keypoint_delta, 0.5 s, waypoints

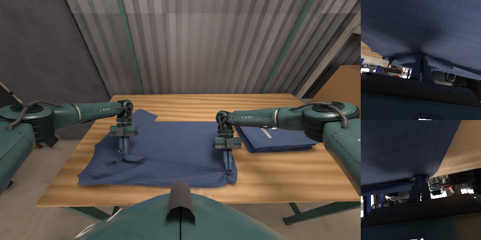R 201 497 247, 0 61 -79, 100 0 1, 4. L -259 491 314, 1 71 -70, 100 -1 1, 6. Base. Head 0 43. Camera 1328, 0 68 73, 100 0 0

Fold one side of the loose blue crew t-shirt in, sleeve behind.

R500500500496500500505500500 L505495520504506507495505507 B500500500
